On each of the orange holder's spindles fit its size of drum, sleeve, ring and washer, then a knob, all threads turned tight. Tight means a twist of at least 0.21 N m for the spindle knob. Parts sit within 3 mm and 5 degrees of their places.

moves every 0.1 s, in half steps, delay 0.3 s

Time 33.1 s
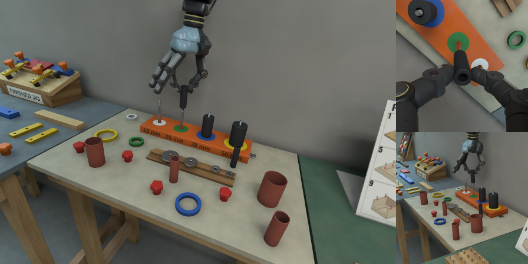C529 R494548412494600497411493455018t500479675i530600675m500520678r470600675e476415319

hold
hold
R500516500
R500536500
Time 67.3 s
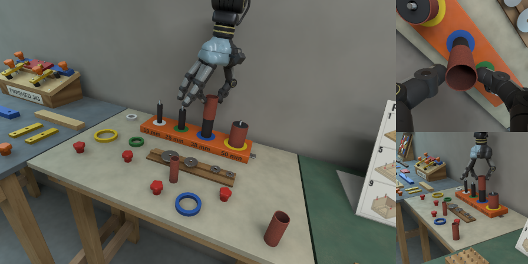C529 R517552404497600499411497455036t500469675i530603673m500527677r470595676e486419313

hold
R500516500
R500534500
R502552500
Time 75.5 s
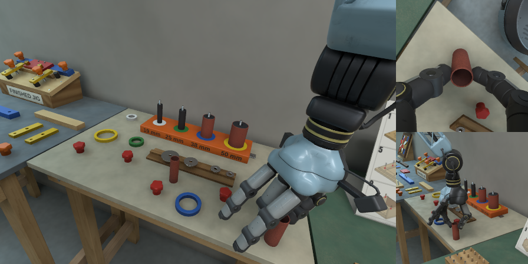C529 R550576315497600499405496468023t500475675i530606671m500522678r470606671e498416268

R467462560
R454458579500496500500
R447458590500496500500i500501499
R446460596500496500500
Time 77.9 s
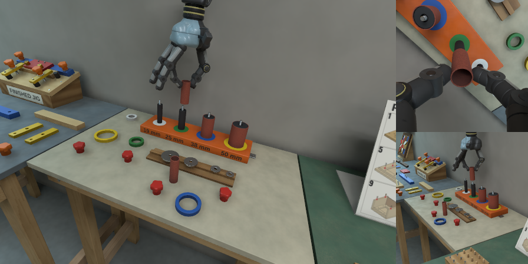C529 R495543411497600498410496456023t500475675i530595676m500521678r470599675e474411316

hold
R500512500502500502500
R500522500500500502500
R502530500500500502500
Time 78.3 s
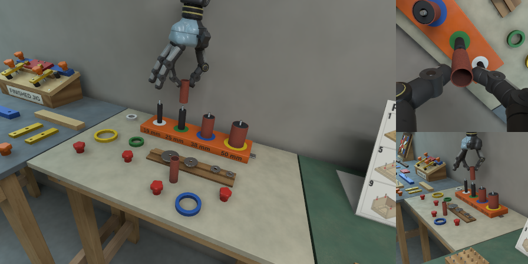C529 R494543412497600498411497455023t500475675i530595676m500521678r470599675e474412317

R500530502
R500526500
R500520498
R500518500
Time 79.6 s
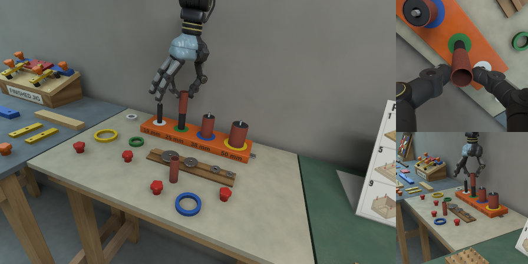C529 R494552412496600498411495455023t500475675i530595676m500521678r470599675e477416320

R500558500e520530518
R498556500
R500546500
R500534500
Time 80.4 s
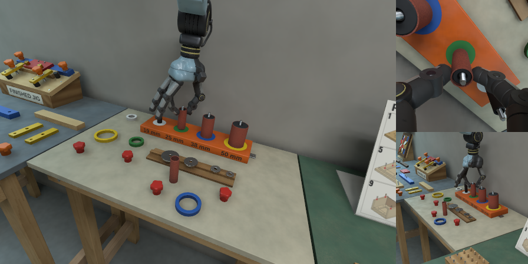C529 R494569412496600498411495455023t500475675i530595676m500522678r470599675e482424326

Rt500499500
Rt500499500m500500499
Rt500497500m500502500
Rt500495500m500504500
Rm500504500
Rt500498500i500510495r500509495
Ri500517491m500502500r500515491
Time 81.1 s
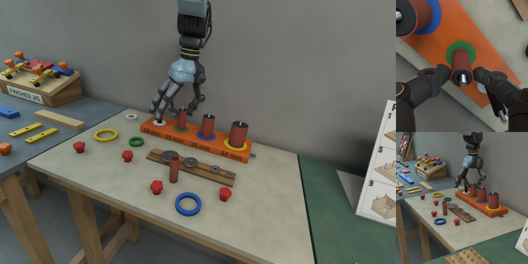C529 R494569412496600498411495455029t500472676i530595676m500525678r470599675e482425326

Ri500520488r500519487
Ri500516489r500516488
Ri500513490
Ri500510492r500508494
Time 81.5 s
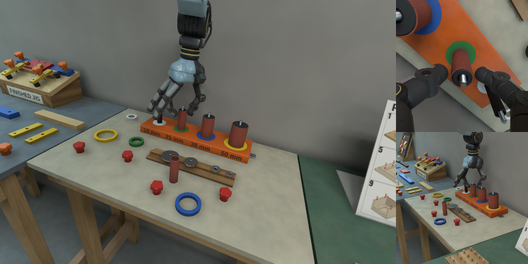C529 R494569412496600498411495455036t500469676i530603673m500528678r470606671e482425326

hold
R500488500
R500470500r500501499
R500448498i500501499
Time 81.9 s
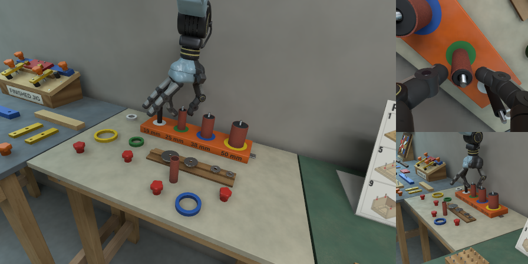C529 R494569412496600498411495455036t500469676i530622659m500528678r470623658e482425326

R498434496t500504499i500499501m500494499r500500499
R499440478t500501500i500501499m500499500r500502498
R498464447t500503499i500499500m500496499r500502498
R500490415498498500500t500507498i500497502m500490497r500500499
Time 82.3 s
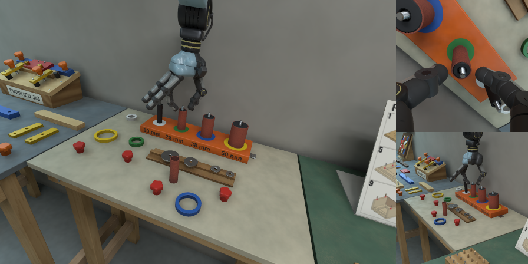C529 R494562412496600498411496455036t500469676i530624657m500528678r470623658e481422324

R500504395t500500501i500501499m500499500r500503497
R500514385t500499501m500502501r500505496
R500522383500498502500t500496501m500507502r500505496
R500526383t500497500m500506501r500505496
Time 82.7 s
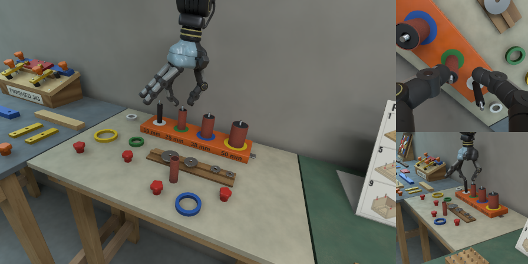C529 R494556400496600498411496455024t500473675i530622659m500521676r470620661e478414315

R502528385500498500500t500497500
R499528387498498500500t500501500m500500501
R499526391498498500500t500501500m500499500
R501524405r500502498
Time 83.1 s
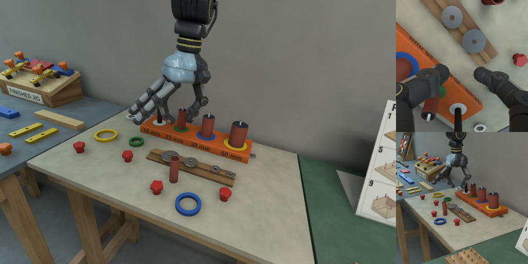C529 R494560377496600498412496454033t500470676i530625657m500527678r470624657e476407303

R501518426
R499512456
R500506482
hold
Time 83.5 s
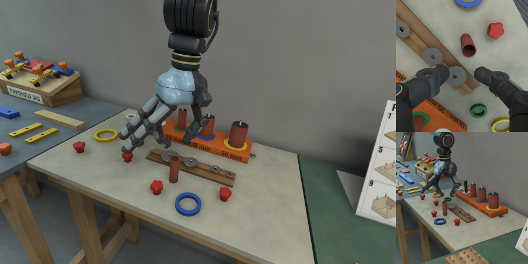C529 R494566356496600498412496452032t500471676i530625657m500527678r470623659e475402293

R500500500
R500498500500498500500
hold
R500500500500500500500
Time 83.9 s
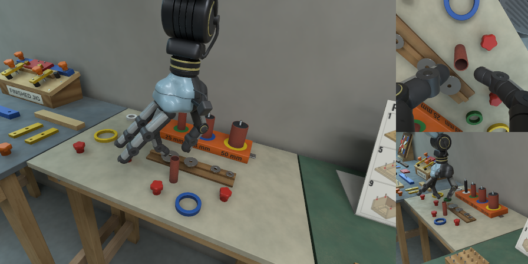C529 R494567352496600498412496452032t500471676i530625657m500527678r470623659e475402291

R500504500
R500520502
R498532502
hold
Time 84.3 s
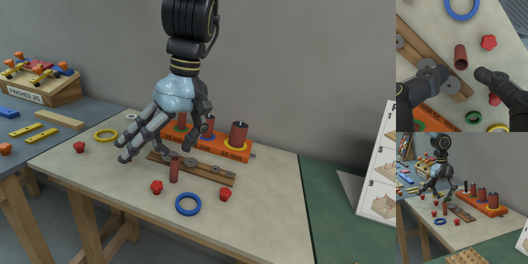C529 R494567352496600498412496452032t500471676i530625657m500527678r470623659e475402291

R500504500
R500506498
R500524500
R500534500
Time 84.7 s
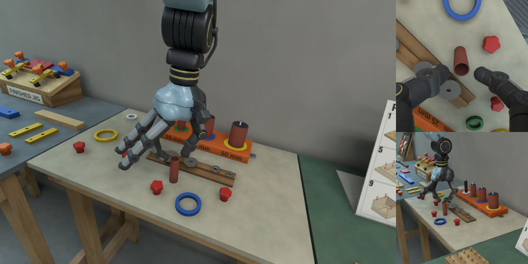C529 R494571352496600498412496452032t500471676i530625657m500527678r470623659e478404294

R500526500
R498514498
R500504500
hold
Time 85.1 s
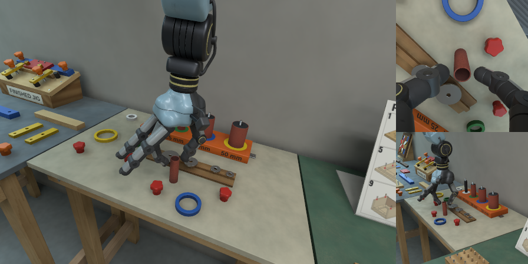C529 R494576352496600498412496452032t500471676i530625657m500527678r470623659e479406296

Rt500501500m500499500r500502498
Rt500504500m500496500
hold
Rt500504500m500496500
Rt500504500m500496500
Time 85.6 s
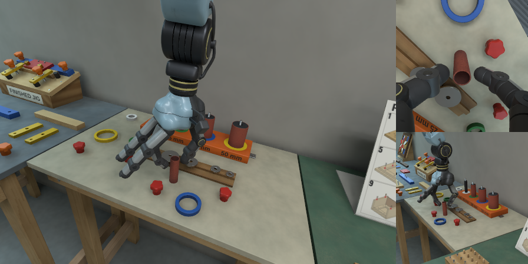C529 R494577352496600498412496452032t500471676i530625657m500526678r470623659e480407297

Rt500504500m500496500
Rt500504500m500496500
Rt500499500m500499500
Rt500504498i500497502m500492497r500501499
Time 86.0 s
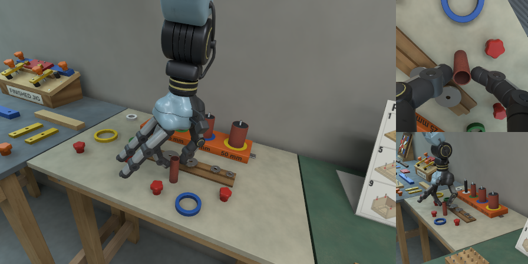C529 R494577352496600498412496452022t500476675i530625657m500521678r470622660e480407297

Rt500509497i500493506m500485494r500498502
Rt500513495i500493506m500480492r500494505
Ri500492506m500482493r500492506
Rt500513496i500492506m500482493r500491507
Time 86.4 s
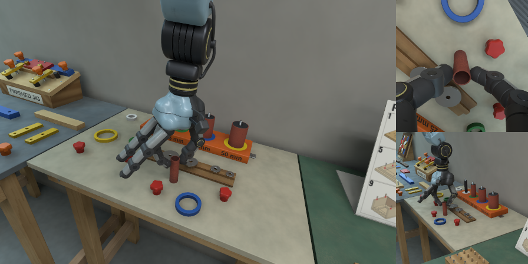C529 R494577352496600498412496452019t500477675i530623658m500519678r470621660e480407297

Rt500512496i500492506r500493505
Ri500492505r500493505
Ri500492505r500496503
R500494500i500492505r500496502
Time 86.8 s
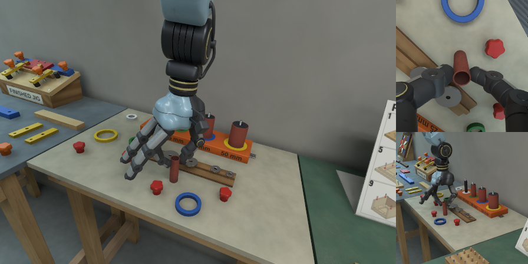C529 R494577352496600498412496452017t500478675i530614665m500518677r470613667e480407297

R500484502i500492505r500499500
R497472512i500492504
R490462529
R482454550i500495502
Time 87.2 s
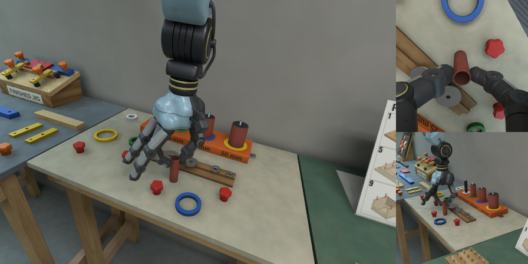C529 R494576352496600498412496452017t500478675i530605671m500519677r470606671e480407297

R475450574i500496502
R473448587500498500500
R471448595
R470450597
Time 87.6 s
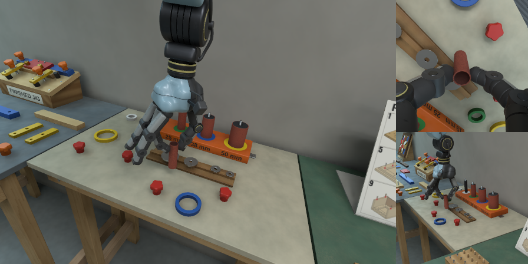C529 R492568359496600498412496452017t500478675i530597675m500519677r470602674e476404296

R468452599
R468456599
R470458599500498500500
R470458599
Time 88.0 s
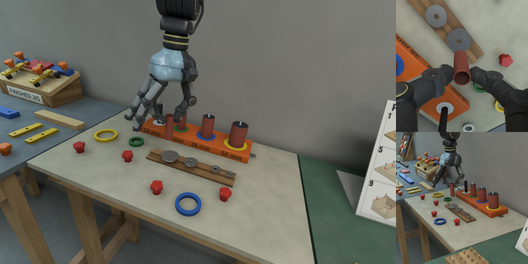C529 R486557378496600498413496451017t500478675i530595676m500518677r470602674e472403301

R468460601
R468464597
R471468595502498500500
R476478582
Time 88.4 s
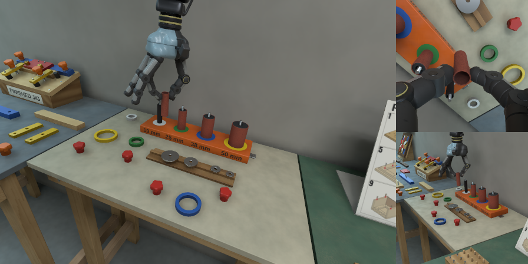C529 R480549398496600497413495451017t500478675i530595676m500518677r470602674e469405310

R480490562
R488498537
hold
R500500502
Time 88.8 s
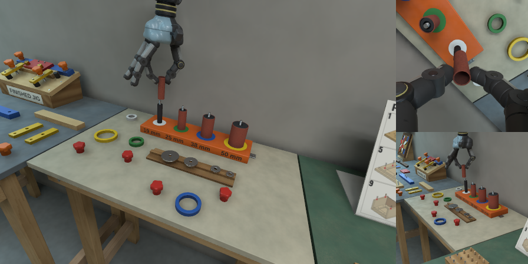C529 R474543416496600498413495450017t500478675i530595676m500518677r470602674e468410320

hold
hold
R500510500
R500520500
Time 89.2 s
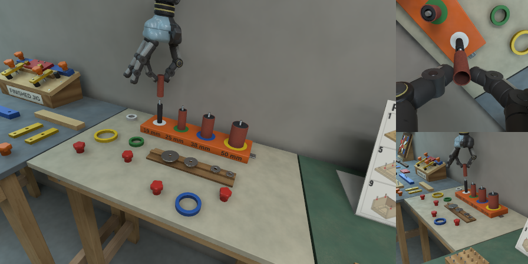C529 R473543419496600498413496450017t500478675i530595676m500518677r470602674e468412323

R500530500
R498530500
R498526500
R500520500
R502518500
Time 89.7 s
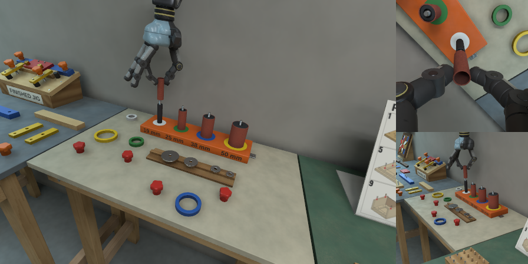C529 R473547420496600498414496450017t500478675i530595676m500518677r470602674e469413324

R500516500
R500510500
hold
hold
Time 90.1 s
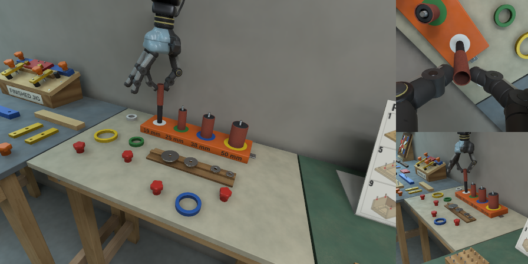C529 R473551420496600498413496450017t500478675i530595676m500518677r470602674e470415326

hold
hold
R500516500
R500534500
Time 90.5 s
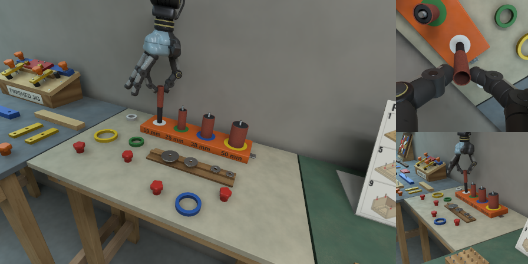C529 R473553420496600498413496450017t500478675i530595676m500518677r470602674e470416327

R500552502
R500558502
R500556500
R502548500
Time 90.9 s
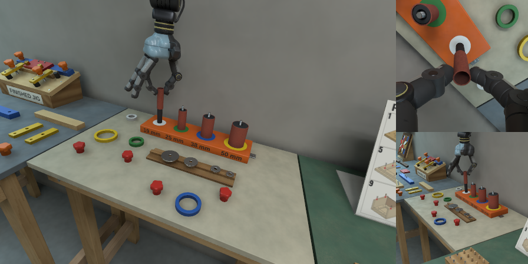C529 R473556419496600498413496450017t500478675i530595676m500518677r470602674e471417328

R502534500
R500522500t500509497m500486495r500505497
R500510500t500503499m500495498r500502499
Rt500499500m500499500r500501500
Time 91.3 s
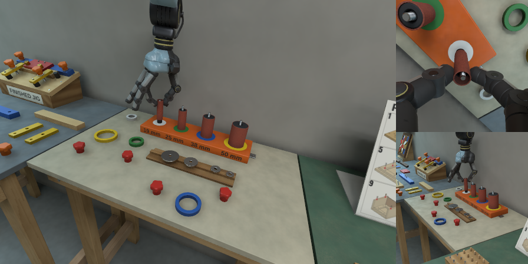C529 R473567420496600498413495450017t500479675i530595676m500519677r470602674e473422333

Rm500501500r500499500
R500500500t500499500
R500500500498500500500t500499500r500498501
Rt500496500i500506497m500503500r500501500
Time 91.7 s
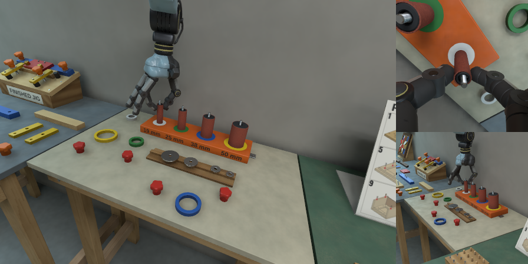C529 R473569420496600498413496450019t500478675i530595676m500520678r470603674e473424334

Rt500495500m500503500
Rt500496500i500505498m500503500r500503499
Rt500498500i500512493r500511492
Ri500516490m500501500r500513491
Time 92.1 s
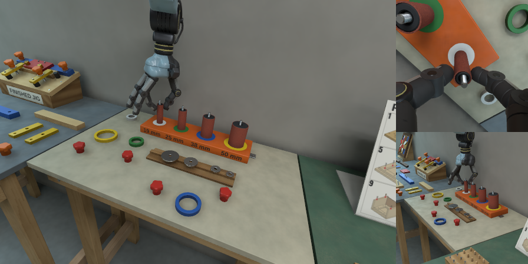C529 R473570420496600497413495450022t500476675i530595676m500522678r470601674e473424334

Ri500516489m500501500r500518487
Ri500514490
Ri500510492r500508493
Ri500507494r500505496
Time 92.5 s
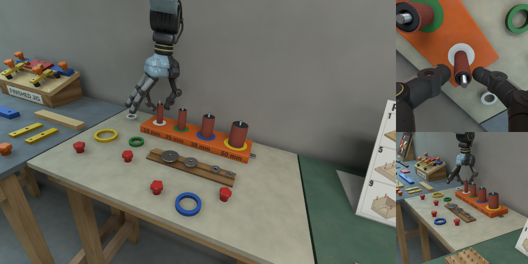C529 R473570420496600497413495450029t500473675i530607670m500525678r470607671e473424334

Ri500504496r500505496
R500490500t500496500i500503498m500504500r500505496
R500470500t500492500m500508500r500505496
R498446500t500489500m500511500r500504496
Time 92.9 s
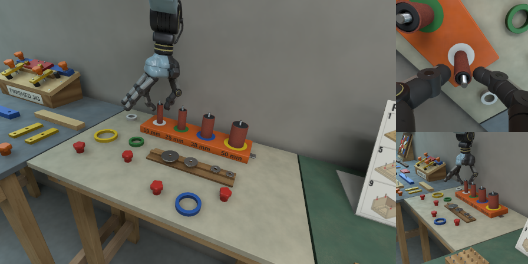C529 R473570420496600497413495450029t500473675i530622659m500525678r470617663e473424334

R498428500t500488500m500512500r500503497
R485434492502502500500t500487500m500512500r500503497
R464454480500504500500t500487500m500512500r500504496
R438482464500506498500t500487500m500512500
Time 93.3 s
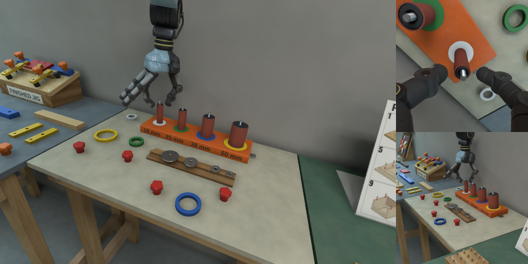C529 R473566420496600497413495450038t500469675i530625656m500530678r470622660e472421332

R417506456500506498500t500488500m500512500
R407526449500506498500m500508500
R405540448500506498500
R409550451500506498500
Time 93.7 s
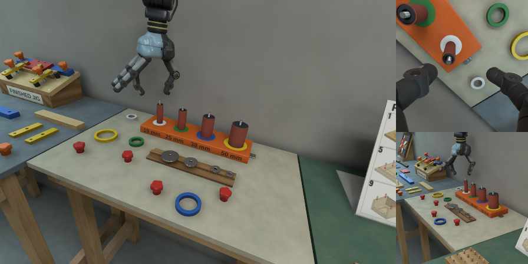C529 R466554416497600498412496452070t500453675i530625657m500546678r470622660e466413326

R411556451502506498500
R419562454502506498500r500505496
R428568459500506498500
R443566471500506500500r500503497
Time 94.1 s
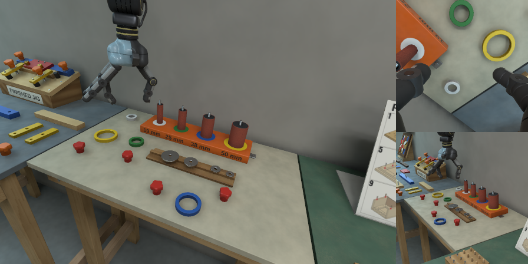C529 R448562406499600499410498456085t500445675i530625657m500553678r470622660e457408327

R464556482500504500500
R485536490
R495518495
hold
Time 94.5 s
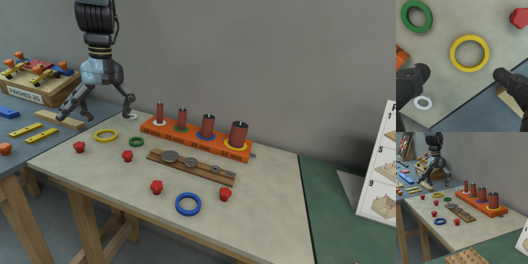C529 R433575398500600500408500460085t500445675i530625657m500553678r470625656e448409334

hold
hold
hold
R502518498
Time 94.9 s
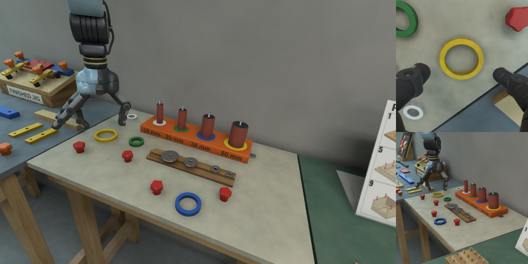C529 R431580396500600500408500461085t500445675i530625657m500553678r470625656e446412338

R502534498500502500500
R502526498
R500504500
R500506498
R500524500
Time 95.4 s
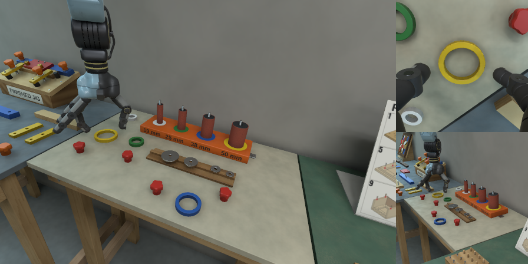C529 R431584396500600500408500462085t500445675i530625657m500553678r470625656e447413340

R500534502
R500526500
hold
R500504500
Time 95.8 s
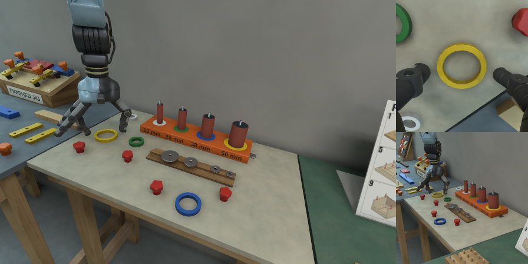C529 R431587396500600500408500462085t500445675i530625657m500553678r470625656e446415342

hold
R500502500t500502500m500498500
Rt500506500m500494500
Rt500509500m500491500
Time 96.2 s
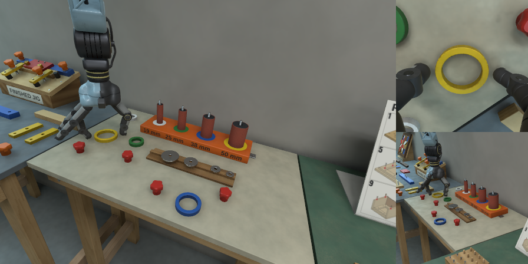C529 R431589396499600500408499462086t500445675i530625657m500554678r470625656e447417344

Rt500511500m500488500
Rt500505500m500488500
Rt500505500m500495500
Rt500501500m500498500r500499501
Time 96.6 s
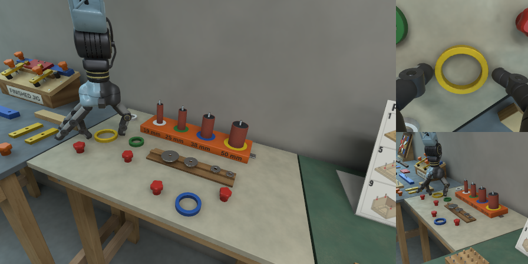C529 R431589396499600500408499462077t500450675i530625657m500550678r470625656e447417344

Rt500504500i500498502m500494500r500496503
Rt500507499i500494505m500489499r500493506
R500502500t500508499i500491508m500487499r500493506
Rt500508499i500491507m500486499r500492506
Ri500492506r500492506
Rt500508499i500492506r500492506
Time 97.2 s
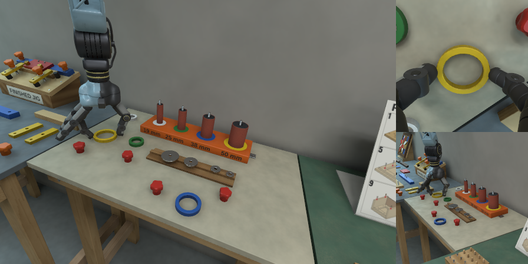C529 R431589396499600500408499462068t500455676i530621660m500546678r470621660e447417344

Ri500492505r500492505
Ri500492505r500492505
Rr500492505
R502496500i500494504r500492505
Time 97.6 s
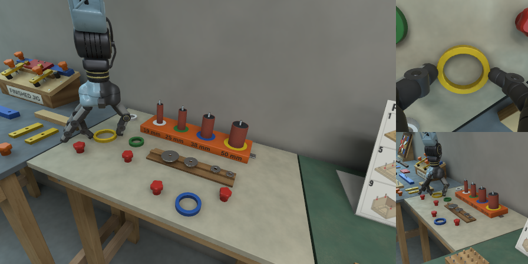C529 R431589396499600500408499462067t500455676i530612668m500546678r470612667e447417344

R502484500i500494503r500492504
R510466499500498498500
R522448499500496498500i500498501r500496502
R551438498500496500500i500497501r500496502
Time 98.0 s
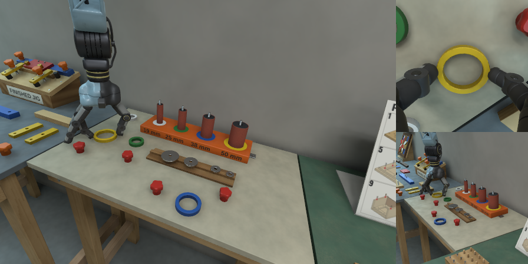C529 R431589396499600500408499462067t500455676i530604673m500546678r470602673e447417344

R577434499500496500500
R597438497500496500500
R605444496500494500500i500497501
R609452497500494500500
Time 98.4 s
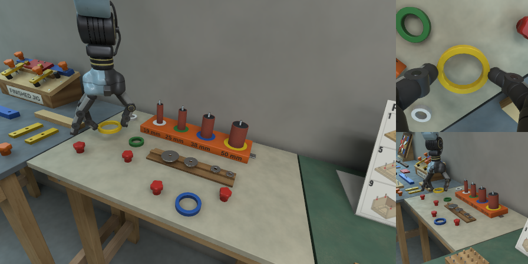C529 R436580396500600500409500460067t500455676i530600674m500546678r470597675e449412336

R613456497500494500500
R613462497500494500500
R613464497500494500500
R615468498498494500500
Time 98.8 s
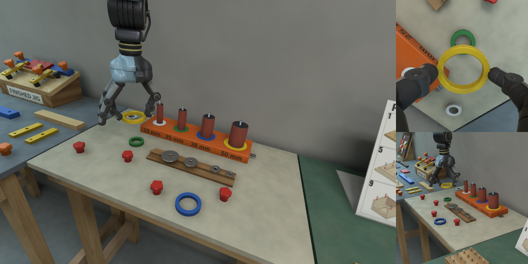C529 R459567396500600500410501456067t500455676i530595676m500546678r470595676e460408324

R615470498498494500500
R615472498500494500500
R617472498
R617476498500496500500
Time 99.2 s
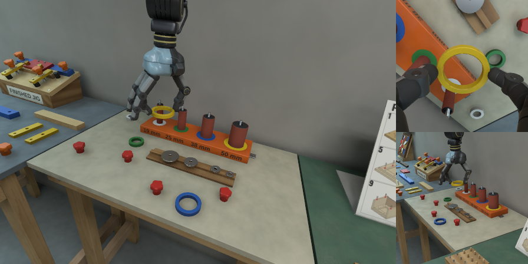C529 R482560395500600500413500452067t500455676i530595676m500546678r470595676e470408315

R617480500500494498500
R617482498500494498500
R617484498500494498500
R617490498500494498500
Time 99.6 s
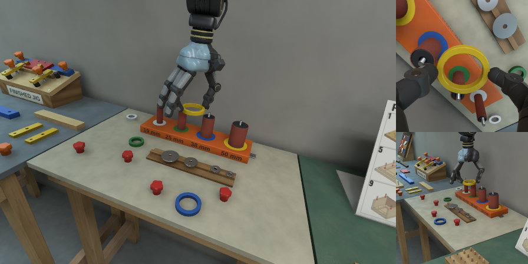C529 R506555395499600500414499448067t500455676i530595676m500546678r470595676e480412309

R615500498500494498500
R595510497500496500500
R567520498
R536520500500498498500
